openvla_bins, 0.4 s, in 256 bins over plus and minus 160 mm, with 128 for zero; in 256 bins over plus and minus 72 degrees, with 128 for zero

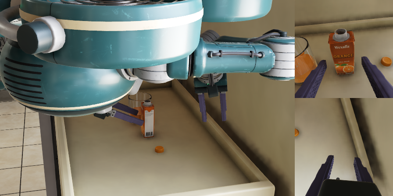R 179 49 1159, 17 77 62, 98 -6 -19, 40. L -34 60 1372, 87 34 36, 23 36 -90, 70. Camera 1631, 0 -93 -37

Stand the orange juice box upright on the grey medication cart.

128 128 128 128 128 128 127 102 93 108 124 121 145 222
